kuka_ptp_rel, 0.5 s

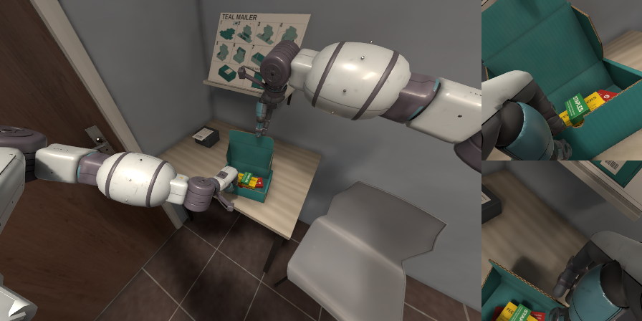R joints 116 20 -85 94 73 -84 75, 729 114 1076, -29 10 -95, 96 3 -29, 15, tips 22 40 153, 30 75 154, 6 75 154. L joints 98 62 -110 131 -1 -63 97, 615 192 842, 33 -3 -94, -94 9 -33, 0, tips 20 -48 153, 27 -65 155, 5 -65 154. Torso joints 462. Base. Head 18 44. Camera 203 25 1425, 69 22 -69, 30 -95 0

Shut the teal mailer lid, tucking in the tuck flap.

R: PTP_REL {A1 -0.22, A2 0.92, A3 -0.39, A4 4.23, A5 -0.50, A6 -0.54, A7 3.30}
R: GRIP(1.8)
R: SET_thumb({thumb_x -0.8, thumb_y 3.8, thumb_z 0.0})
R: SET_index({index_x 0.0, index_y -7.1, index_z 0.2})
R: SET_middle({middle_x 0.0, middle_y -7.1, middle_z 0.2})
